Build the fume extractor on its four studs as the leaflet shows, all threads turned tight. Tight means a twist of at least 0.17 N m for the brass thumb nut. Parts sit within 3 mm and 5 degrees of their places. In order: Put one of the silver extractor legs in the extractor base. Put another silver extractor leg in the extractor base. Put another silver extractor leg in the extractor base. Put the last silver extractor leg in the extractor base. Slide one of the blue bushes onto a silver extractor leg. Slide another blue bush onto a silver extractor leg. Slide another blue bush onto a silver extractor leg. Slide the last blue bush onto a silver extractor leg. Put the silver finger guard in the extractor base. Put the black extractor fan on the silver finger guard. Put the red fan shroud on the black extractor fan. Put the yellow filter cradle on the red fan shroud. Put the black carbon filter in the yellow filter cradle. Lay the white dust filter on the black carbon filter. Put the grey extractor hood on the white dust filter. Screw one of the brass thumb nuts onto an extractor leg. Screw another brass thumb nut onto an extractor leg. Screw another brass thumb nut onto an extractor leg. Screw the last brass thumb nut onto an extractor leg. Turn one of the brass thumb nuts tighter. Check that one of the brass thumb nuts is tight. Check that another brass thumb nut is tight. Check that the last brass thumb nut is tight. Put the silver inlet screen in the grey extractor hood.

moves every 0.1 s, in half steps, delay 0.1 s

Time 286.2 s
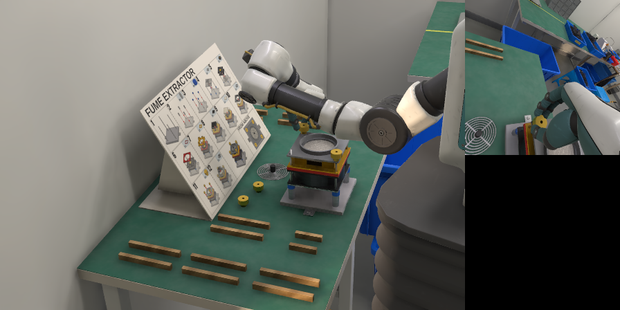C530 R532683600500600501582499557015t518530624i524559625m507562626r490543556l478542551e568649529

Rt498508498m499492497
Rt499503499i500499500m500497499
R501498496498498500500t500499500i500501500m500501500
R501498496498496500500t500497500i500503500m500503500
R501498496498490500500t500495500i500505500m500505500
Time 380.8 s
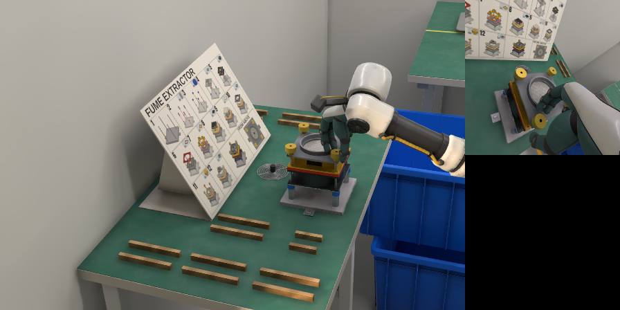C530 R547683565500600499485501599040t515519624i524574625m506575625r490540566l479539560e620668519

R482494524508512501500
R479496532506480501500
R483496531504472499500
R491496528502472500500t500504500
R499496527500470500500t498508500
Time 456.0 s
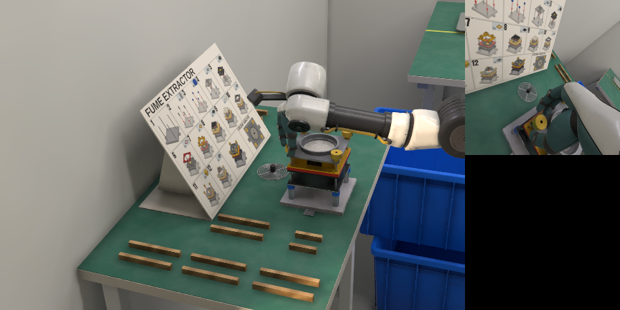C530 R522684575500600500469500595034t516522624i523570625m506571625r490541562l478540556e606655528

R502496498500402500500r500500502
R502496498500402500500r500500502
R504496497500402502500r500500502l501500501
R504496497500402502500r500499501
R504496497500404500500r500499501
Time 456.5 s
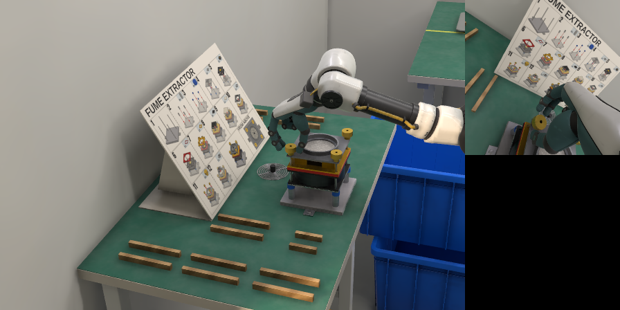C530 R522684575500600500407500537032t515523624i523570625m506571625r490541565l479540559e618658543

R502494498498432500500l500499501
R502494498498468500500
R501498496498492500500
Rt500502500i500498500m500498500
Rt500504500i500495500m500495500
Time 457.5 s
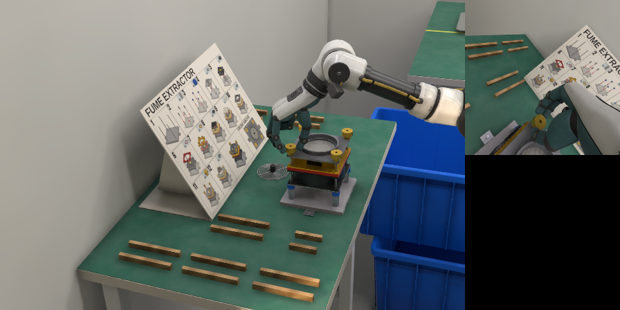C530 R522684575500600500400500498020t515527624i523562626m506562625r490540566l478539560e618656550

Ri500499500m500495500
Rt500508499i500496499m500497499
Rt501519495i499492497m500493496r500500497l501501498
Rt502523493i498490496m500491495
Rt502522493i498489496m500489495r500500497l501501497
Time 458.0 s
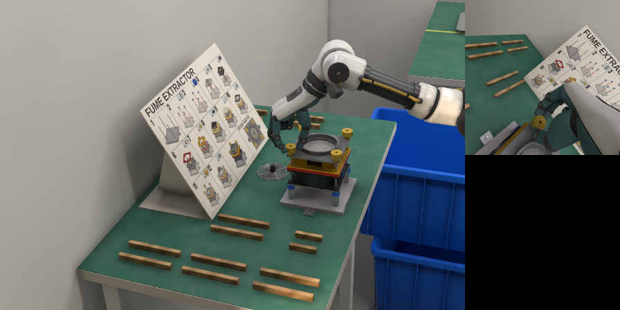C530 R522684575500600500400500498017t515528624i524560625m506560625r490540565l479539559e618656550

Rr500500497l501500497
R502496498500530500500r500500497
R502496498500570498500r500500497l500500498
R502496498502568500500t504522493i498489496r500500497l500500498
R502496498502536500500t506524492i498488496m499486494l500500498
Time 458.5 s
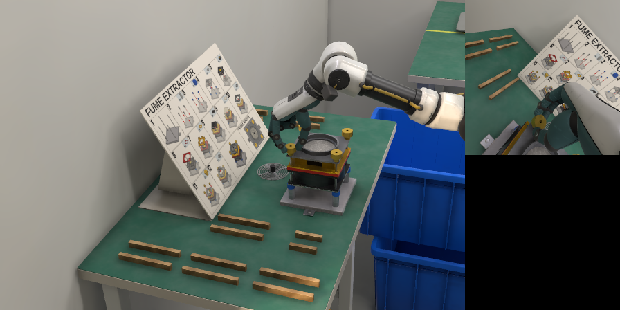C530 R522684574500600499404501527016t511529624i524558625m507561626r490540560l479540555e617658542

Rt507525491m498485493r500501497l500501498
Rt507524492i498491497l500501498
Rt507527490i497490496m498484492
R502496500502508500500t507528489i497488495m500483491r499501499l500501498
R502496500502530500500m500483492
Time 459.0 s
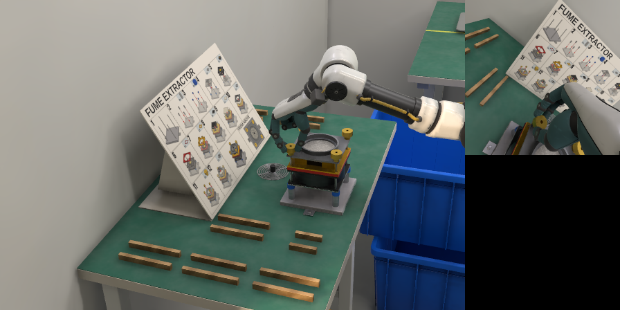C530 R522684574500600499407500536014t513530624i524557625m505561626r490541557l479541552e617658541

R502496502500552500500r500501499l500501499
R502496502500564500500t507528489r500502499
R502496502502566500500t509528489i498491496m499482491
R504496501502566500500
R503496504502566500500
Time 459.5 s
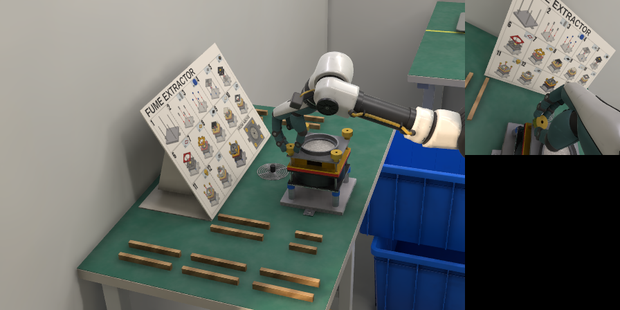C530 R522684574500600500433500574013t509531623i524555624m504562626r490543556l478542551e611657531

R503496504500566498500t515527489
R505496503500568498500
R507494503502568498500t520528489m501480490
R509494505502560498500t515527489i498495498
R511494502502536498500t502520492i498495498m499475487
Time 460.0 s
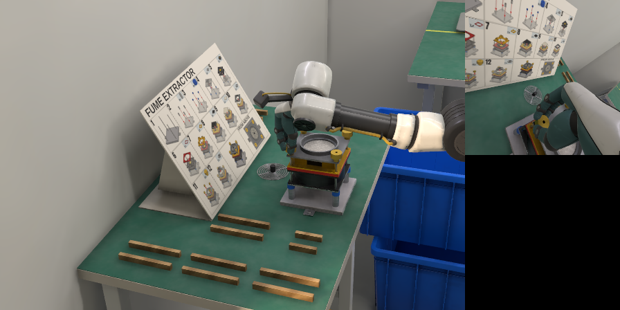C530 R521684575500600500483500599002t523540621i523550622m507563626r490543556l478542551e601650527

Rt494514495i498491497m497483493
R510494490i498489496
Rt493511495m497485493
Rt494512495i498487495
R508490490t493507497i498491496m501488494r500500501l500500501
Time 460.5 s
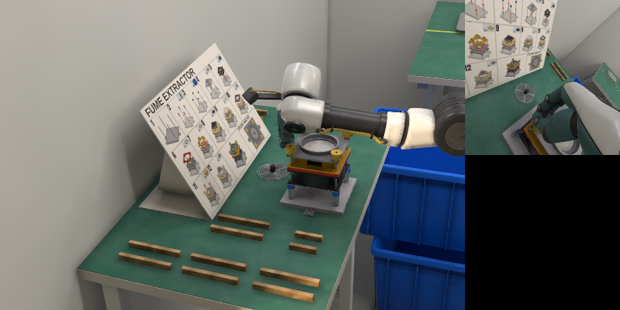C530 R521684576500600501494499600000t527548619i523555625m505558625r490543556l478542551e600649526

R508480490t492491503i499502499m501500498r500497503l500499503
R506474491t490477505i500513500m501511499r500496506l500499505
R506472491498500500500t490474506i501514501m501513500r500498505l501498507
R505480493t488474504i501513501m501513501r500500504
Rt494490501m500506501r500500502l501499503
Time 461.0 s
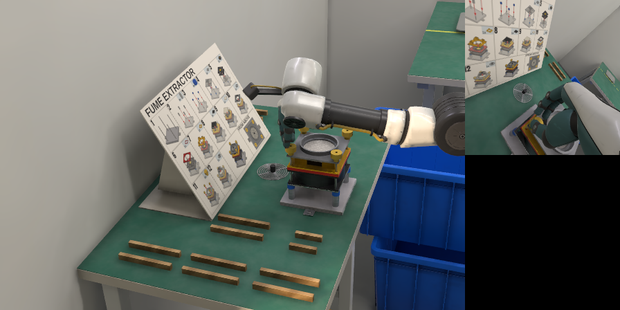C530 R522679574500600500494500600030t518524624i524569626m506570625r490540562l479540558e599649526

Rt497498500m500501500r500500502
Rr500500502l500500501
Rr500500502
R504490499500496500500t500503500i499499500r500500502
R509474506500480500500t501511498i499495499m500496499r500501500l500500499
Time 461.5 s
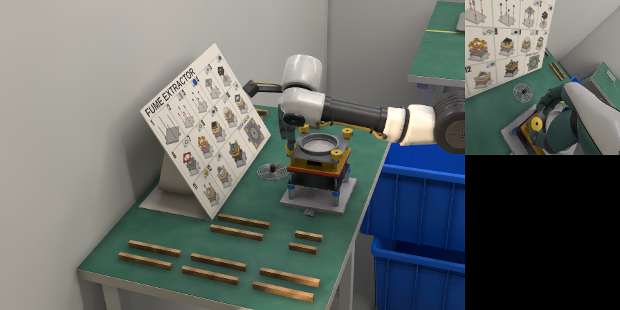C530 R522679575500600500494500600034t515522624i524571626m506571625r490540565l478539559e599648527

R511462518500462500500t500502500i500498500m500499500r500500501l501500500
R513466526500448500500t501512497i500493498m500493498r500501499l501500499
R516478532500442500500t500499500i500499500m500499500r500500501l500500501
R516486532500440502500t501510498i499495499m500495499r500500499l500500499
R516488532500438502500t499494502i500503501m500502501r500500501l500500501
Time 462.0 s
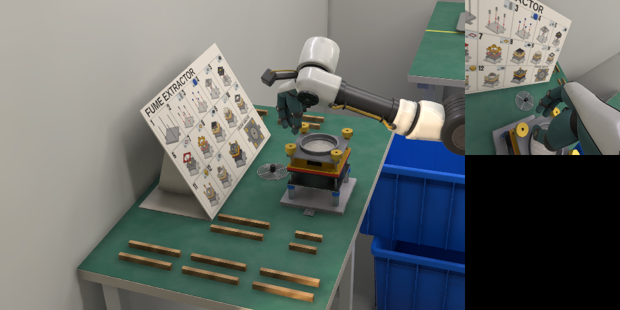C530 R525673581500600500456501590020t516531623i523566624m506567624r490540565l479539559e608654536

R515498530500438500500
R515504526500446500500
R509504515500468500500
hold
hold
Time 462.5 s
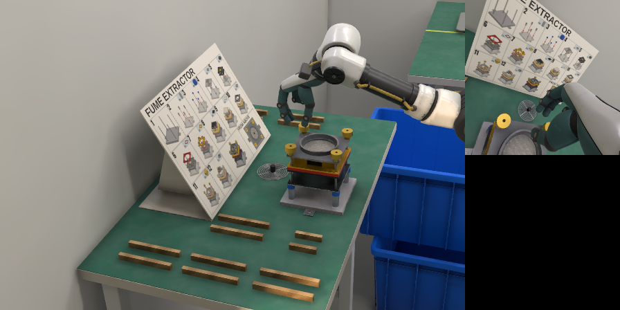C530 R527674588500600500423500564027t515526625i523568625m506568625r490540566l479539560e616655547

hold
hold
B501500500
B508498500
B518494500
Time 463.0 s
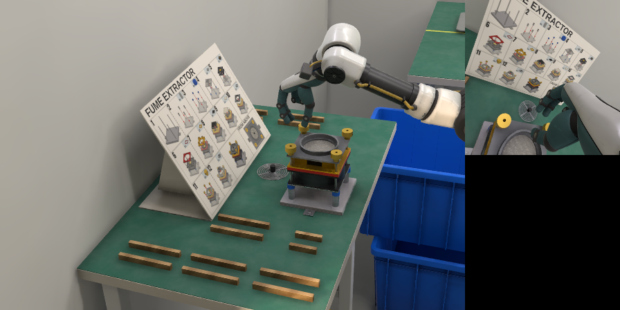C530 R527674588500600500423500564027t515526625i523568625m506568625r490540566l479539560e615655548

B528491500
B534489500
B535489500
B530490500
B521493500
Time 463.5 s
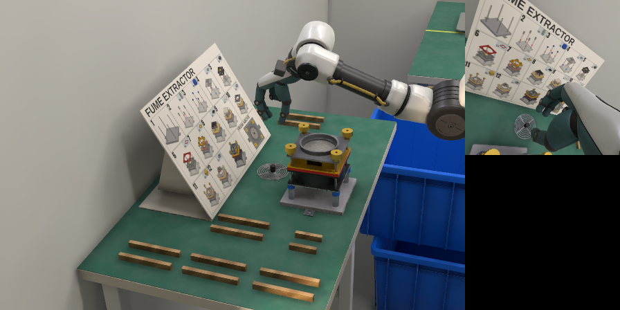C530 R510675595501600499423501564027t515526625i523568625m506568625r490540566l479539560e599655555

B510497500
hold
hold
hold
hold
